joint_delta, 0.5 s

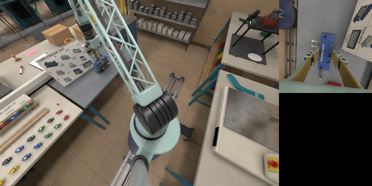R joints 24 53 89 0 38 -114, 825 -356 947, 0 0 -100, 100 0 0, 55. Torso joints 240. Base. Camera 14 152 1653, 26 -44 -86, -86 -51 0

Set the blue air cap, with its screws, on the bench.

R500493500500506500490 B500500500
